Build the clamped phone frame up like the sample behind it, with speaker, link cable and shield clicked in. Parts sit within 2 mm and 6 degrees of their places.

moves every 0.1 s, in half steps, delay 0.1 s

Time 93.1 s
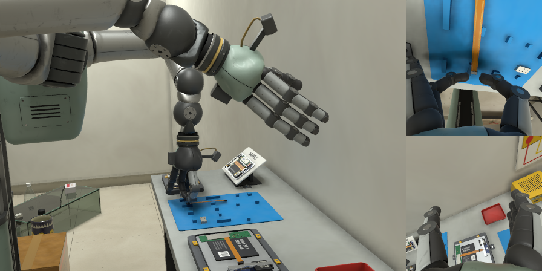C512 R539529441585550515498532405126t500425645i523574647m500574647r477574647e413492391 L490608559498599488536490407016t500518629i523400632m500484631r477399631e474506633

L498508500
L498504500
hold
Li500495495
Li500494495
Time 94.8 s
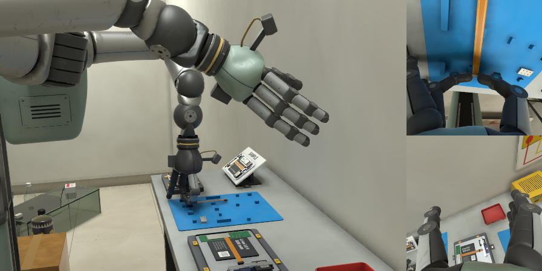C512 R539529441585550515498532405126t500425645i523574647m500574647r477574647e413492391 L490610559498599489536490407007t500514629i523402633m500490631r477405636e474507633

Li500507505r500502501
Li500505504m500505497r500506504
L498494500500500500500
L498486500i500503502r500506503
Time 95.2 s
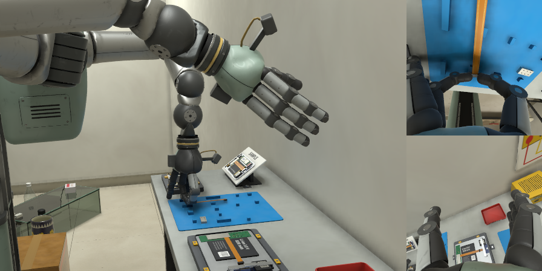C512 R539529441585550515498532405126t500425645i523574647m500574647r477574647e413492391 L490609559498599489536491407007t500514629i523405635m500489631r477408637e475507632

L498476512500488502500i500501500r500504502
L497472534502468504500
L494474552504452506500
L492478562506442506500
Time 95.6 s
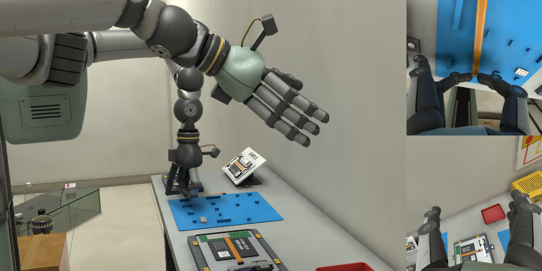C512 R539529441585550515498532405126t500425645i523574647m500574647r477574647e413492391 L490605562497599489547492412007t500514629i523411640m500490631r477414640e473505635

L492484566508436506500e469488541
L492490564508436506500
L492492564508434506500
L492496564508436506500
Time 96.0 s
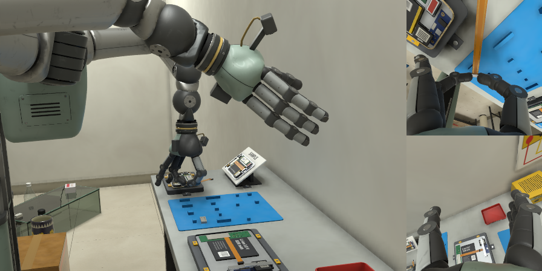C512 R539528441585550515498532405126t500425645i523574647m500574647r477574647e413492391 L488602576497600492581498442007t500514629i523412640m500490631r477414640e465503645

L492498564508436506500
L492502564508436504500
L492506560508440504500
L494510550506450502500
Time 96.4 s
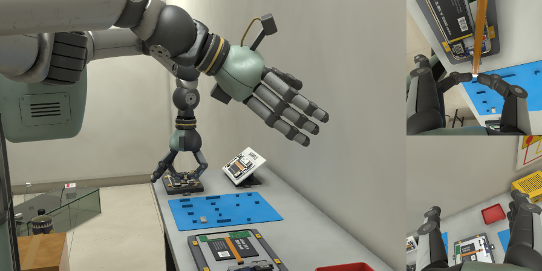C512 R539529441585550515498532405126t500425645i523574647m500574647r477574647e413492391 L487601590496600495599503488007t500514629i523412640m500490631r477414640e457504654

L495514538504464502500
L495516524504478502500e492506510
L498514512502490500500
hold
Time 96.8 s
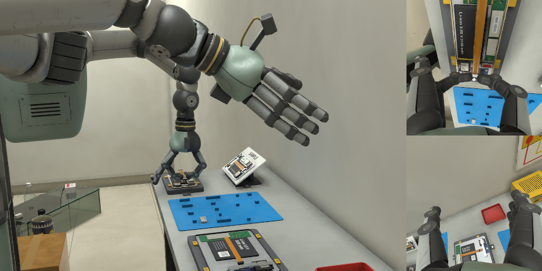C512 R539529441585550515498532405126t500425645i523574647m500574647r477574647e413492391 L486604598495600497599505516007t500514629i523412640m500490631r477414640e452506657

L498500500
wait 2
L498500500
L498506500
L496510500502500500500
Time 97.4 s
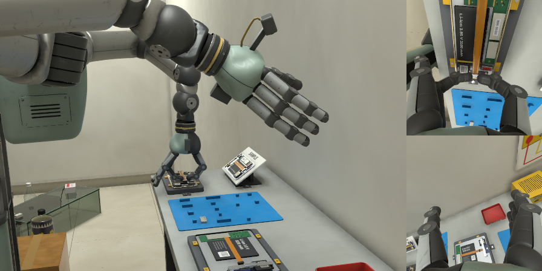C512 R539529441585550515498532405126t500425645i523574647m500574647r477574647e413492391 L486605599496600497598505518007t500514629i523412640m500490631r477414640e452506657

L496508500
L498506500
hold
hold
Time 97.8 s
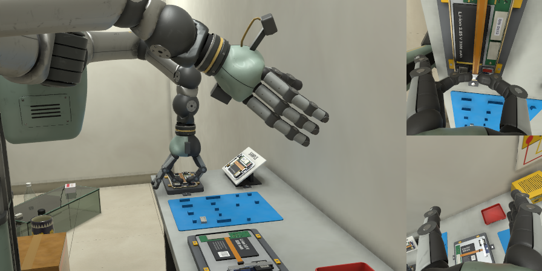C512 R539529441585550515498532405126t500425645i523574647m500574647r477574647e413492391 L486607598495600498598505518007t500514629i523412640m500490631r477414640e453507657

hold
Lt500498499i500497498m500503498
Lt500499500i500499500m500501500
Lt500501500m500499500
hold
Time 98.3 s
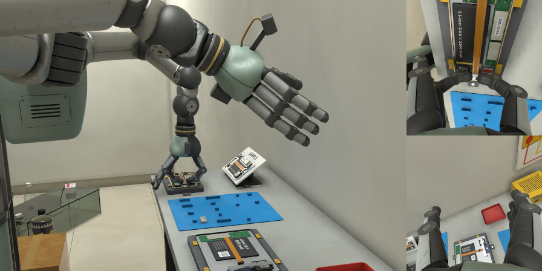C512 R539529441585550515498532405126t500425645i523574647m500574647r477574647e413492391 L486607598496600498598505518007t500514629i523411640m500490631r477414640e453507657

Lt500502500i500501500m500498500
Lt500503500i500494496m500496500r500493496
Lt500502500i500490493r500490493
Lt500501500i500489492r500489492
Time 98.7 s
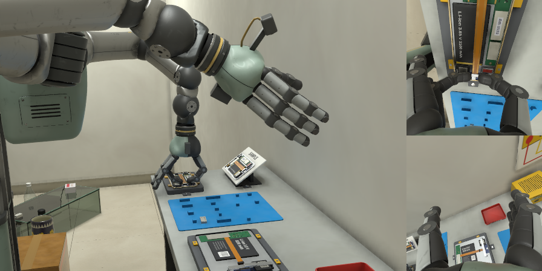C512 R539529441585550515498532405126t500425645i523574647m500574647r477574647e413492391 L486607598496600498598505518012t500516629i523408638m500487631r477410639e453507657

Lr500491493
Li500495496
L498496500i500496497r500496497
L498492500r500497498
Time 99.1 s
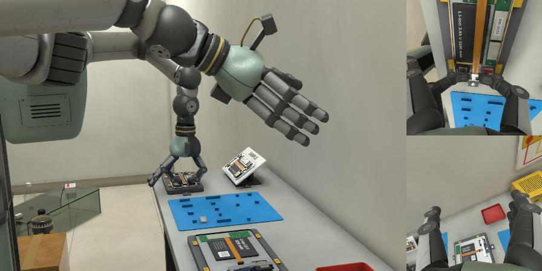C512 R539529441585550515498532405126t500425645i523574647m500574647r477574647e413492391 L486607598496600498598505518014t500517629i523400632m500485631r477400631e453507657

L498490502
Li500498498
hold
hold
L498496506t500497500i500498498m500504500
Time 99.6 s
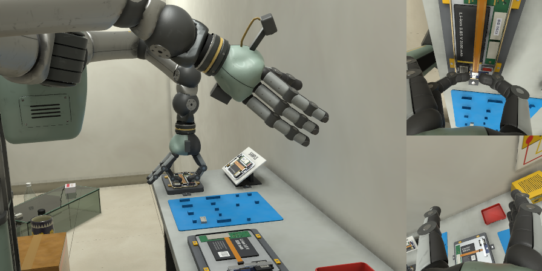C512 R539529441585550515498532405126t500425645i523574647m500574647r477574647e413492391 L486606599496600498598505518014t500517629i523399631m500485631r477397629e453506657

L496494514502500498500t500495500m500506500
L493494528502500496500t500495500
L491496542502500494500t500496500i500498498m500506500
L488500548504500494500t500496500m500506500e465492525
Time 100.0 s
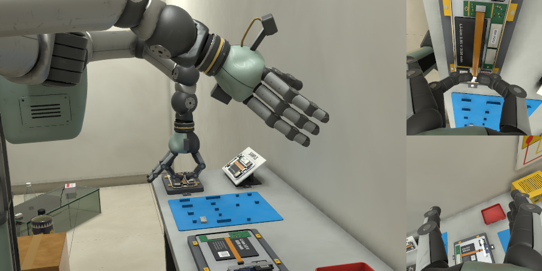C512 R539529441585550515498532405126t500425645i523574647m500574647r477574647e413492391 L485605603497600499598503518005t500513629i523399631m500490631r477397629e450506659

L488504546504500494500t500496500e467496521
L493506532t500496499m500503499e475502515
L495506518t500495499e488502508
L498508508t500498498i500499499m500505497r500502502
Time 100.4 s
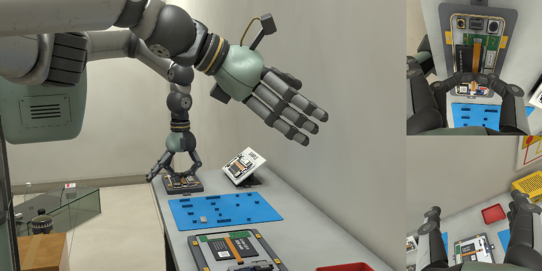C512 R539528442585550515498532405126t500425645i523574647m500574647r477574647e413493391 L484606611501600501598499518000t500509630i523400631m500495632r477397629e443505663

L498512502i500501501r500504503
L498514500i500502502r500505504
L498514500t500495497m500511494
L498514500t500486490i500502501m500523482r500506504
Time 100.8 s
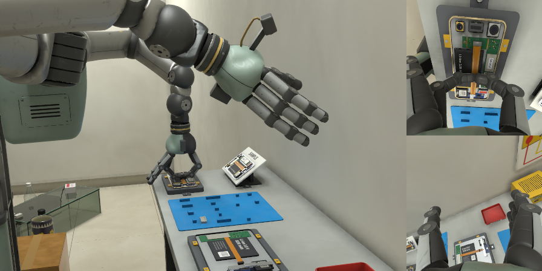C512 R539529441585550515498532405126t500425645i523574647m500574647r477574647e413492391 L484608612501600502598499518000t500509628i523402633m500495630r477401633e443506664

L498516502t500478483i500504503m500532469r500506505
L498516502500500500500t500478482i500506504m500533467r500507505
L498512502i500507505m500533469r500507504
L496502502i500507504r500506504
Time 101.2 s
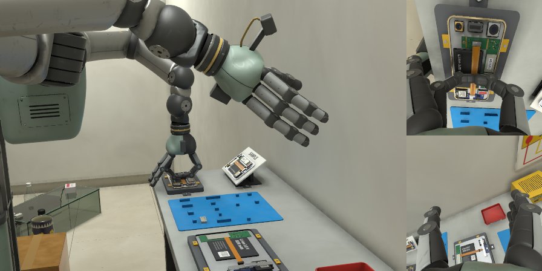C512 R539529441585550515498532405126t500425645i523574647m500574647r477574647e414492391 L484608612501600502598499518000t500507626i523406636m500496628r477407637e443506664

L496490502i500507504r500507504
L498490500i500507504m500533468r500507504
Li500507504m500533467r500505503
L496496500t500478482i500507504r500504502
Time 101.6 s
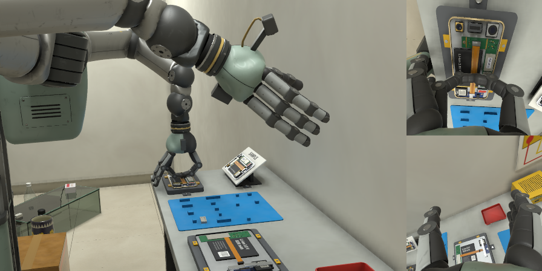C512 R540529442585550515498532405126t500425645i523574647m500574647r477574647e414492391 L484607612501600502598499518000t500507627i523414641m500497629r477416642e442506664

Lr500503501
hold
Lt500478481m500533466r500502501
L498494500t500481484i500499499m500529471r500499499
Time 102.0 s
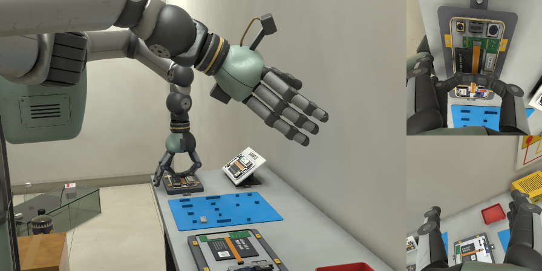C512 R539529441585550515498532405126t500425645i523574647m500574647r477574647e413492391 L484607612501600502598499518000t500507627i523421645m500497629r477421644e442506664

L498484500t500495494i500489494m500511488r500489494
L500474486502510490500t500513501i500484491m500486499r500480488
L503470462505524476500t500522502i500484490m500475502r500483489
L506474438507536466500i500489492r500488491
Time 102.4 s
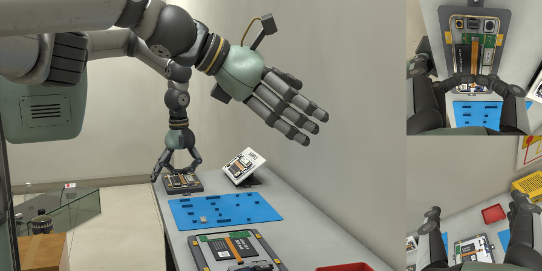C512 R539529442585550515498532405126t500425645i523574647m500574647r477574647e413492391 L484603609506600503599494513003t500512627i523409638m500492627r477406637e442504664

L509478424509546460500e541496475
L513484414509552462500t500506500i500496497m500495500r500493494e549500466
L515488410509556466500t500502500i500496497m500499500r500496496e557510458
L515492404509558472500i500496496r500497497e564516450
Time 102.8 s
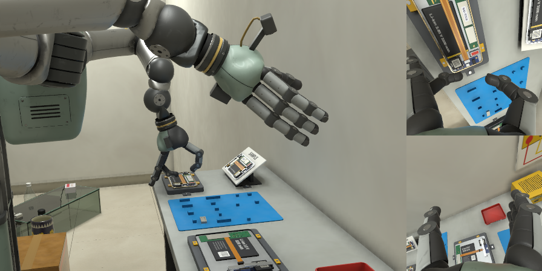C512 R539529441585550515498532405126t500425645i523574647m500574647r477574647e413493391 L487599592534594502592467477038t500528628i523401633m500473630r477399631e450503659

L518494397509562478500i500497497e566510442
L520498395510564488500i500496497e566508436
Re502500500 L522500395514564498500t500499500m500501500
L522502397518562509500t500499500i500497497
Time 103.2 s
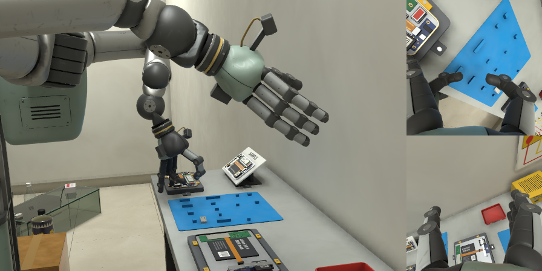C512 R539529441585550515498532405126t500425645i523574647m500574647r477574647e413493391 L492598569544589491566461435038t500529629i523399631m500473630r477398629e465506646

L522504399519562519500i500499499
L521510407521558527500
L521510413521554533500
L517514425521546533500
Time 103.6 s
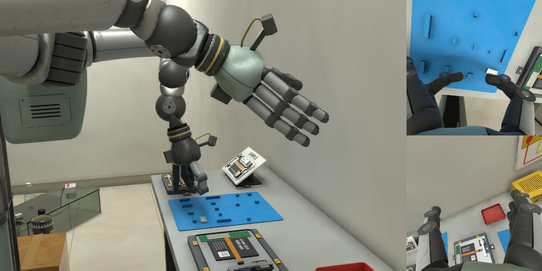C512 R539529441585550515498532405126t500425645i523574647m500574647r477574647e413492391 L497600547524597491534482408037t500528629i523397629m500474630r477397629e478504625

L514520436519538531500
L508524456513526524500
L503524478506514514500
L500518496502506504500
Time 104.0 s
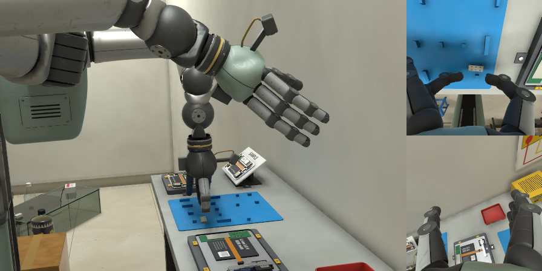C512 R539529441585550515498532405126t500425645i523574647m500574647r477574647e413492391 L500605535502600500512499401037t500528629i523397629m500474630r477397629e485505603

hold
hold
L498498500500500500500
hold
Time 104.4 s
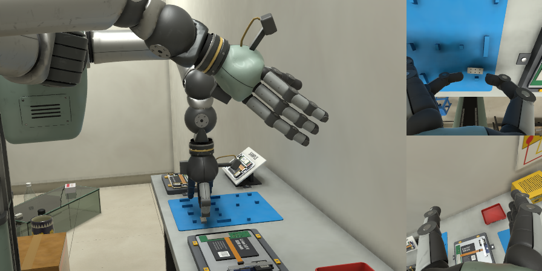C512 R539529442585550515498532405126t500425645i523574647m500574647r477574647e413492391 L500607535501600500511500401037t500528629i523397629m500474630r477397629e486506601

hold
L496502502
L496506502
L496508502
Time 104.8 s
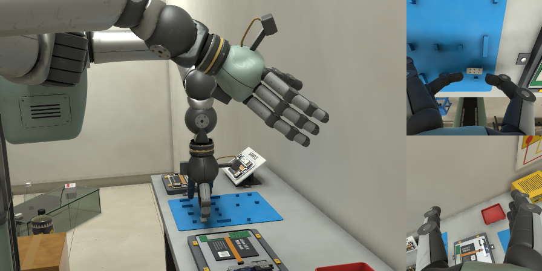C512 R539529441585550515498532405126t500425645i523574647m500574647r477574647e413492391 L500607535501600500510500401037t500528629i523397629m500474630r477397629e486506601

L498510500
L498510500
L498510500
L498508500
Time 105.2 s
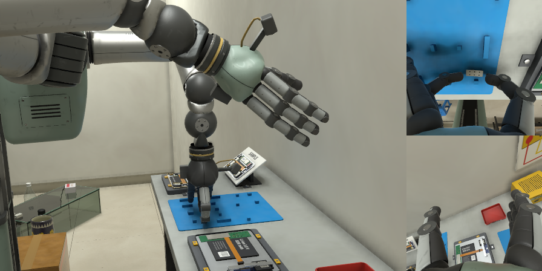C512 R539529441585550515498532405126t500425645i523574647m500574647r477574647e413492391 L500610534501600500510500401037t500528629i523397629m500474630r477397629e486508600

L498506500
L498504502
hold
hold
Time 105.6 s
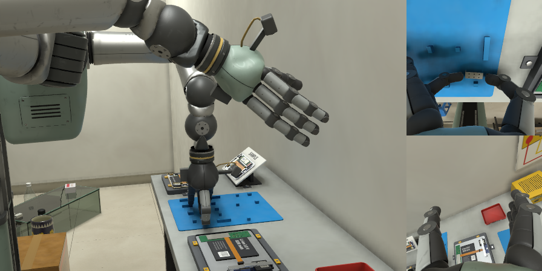C512 R539529441585550515498532405126t500425645i523574647m500574647r477574647e413492391 L500611534501600500510500401037t500528629i523397629m500474630r477397629e486509600

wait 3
L496498502
hold
hold
Lt500499500m500501500
Lt500496500m500505500
Lt500495500
Lm500505500
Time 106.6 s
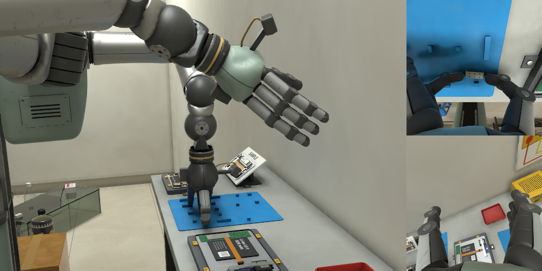C512 R539529441585550515498532405126t500425645i523574647m500574647r477574647e413492391 L500611534501600500510500401034t500527629i523397629m500475630r477397629e486509600

Lt500497500m500505500
Lt500497500m500505500
Lt500497500m500502500
Lt500500499i500501501m500503499r500501501
Lt500499498i500506505m500504497r500505505
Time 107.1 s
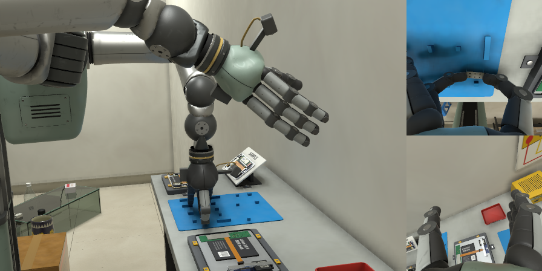C512 R539529441585550515498532405126t500425645i523574647m500574647r477574647e413492391 L500611534501600500510500401026t500523630i523397629m500480631r477397629e486509600

Lr500506505
Lt500497499i500506505m500505498r500506505
Li500506505r500506505
Li500506505r500506505
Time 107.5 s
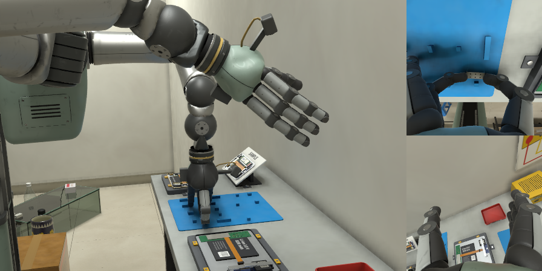C512 R539529441585550515498532405126t500425645i523574647m500574647r477574647e413492391 L500611534501600500510500401026t500524629i523403634m500481630r477402633e486509600

hold
L498488502i500501500r500503502
L498476504498496498500
L493470518496476494500
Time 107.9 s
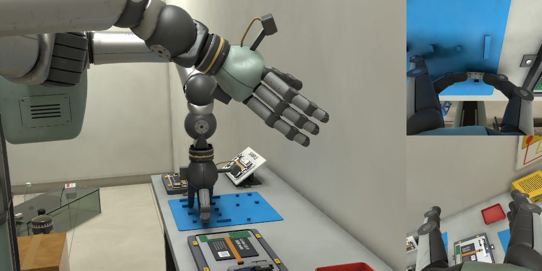C512 R539529441585550515498532405126t500425645i523574647m500574647r477574647e413492391 L500610534501600501510500401026t500524629i523407638m500481630r477407637e486508600

L491468534492454488500
L488472544489440484500
L486478548487434484500
L486482548484432485500
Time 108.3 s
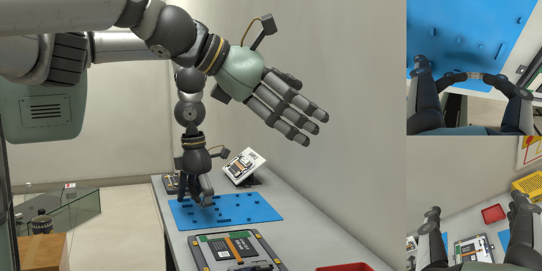C512 R539529441585550515498532405126t500425645i523574647m500574647r477574647e413492391 L498603541511599495544491411026t500524629i523411640m500481630r477410639e484507611

L488484548484430487500
L488488546482430489500e476500557
L486490546482432491500e480480545
L486490548482432493500e481478541
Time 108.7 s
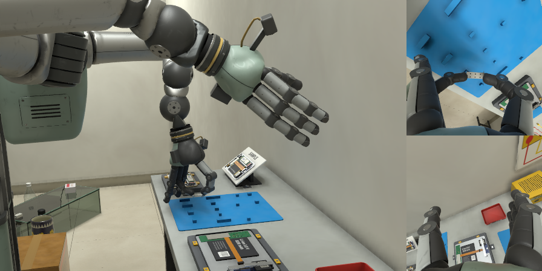C512 R539529441585550515498532405126t500425645i523574647m500574647r477574647e413492391 L496601552524597491581475447026t500524629i523411640m500481630r477410639e478508626

L486492548480432493500e476492545
L486494548480430495500
L488494548478430495500
L488494548478432497500
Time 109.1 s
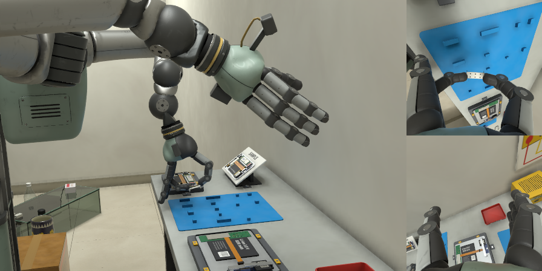C512 R539529441585550515498532405126t500425645i523574647m500574647r477574647e413492391 L494599562533594492594467498026t500524629i523411640m500481630r477410639e473505636

L488494550478432497500
L488494548478432499500
L486496548478430499500
L488496548478430501500e471500533
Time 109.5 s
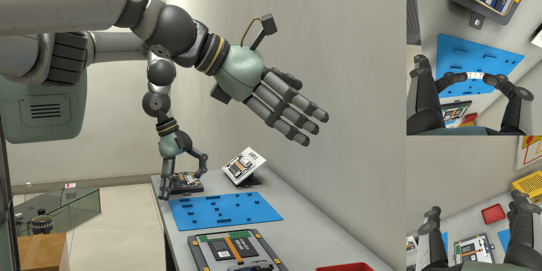C512 R539529441585550515498532405126t500425645i523574647m500574647r477574647e413492391 L492598572539592494581469550026t500524629i523411640m500481630r477410639e465508645

L488498548478432501500e471496533
L488498548480432501500
L488496548478432503500
L488496548478432503500e471478527
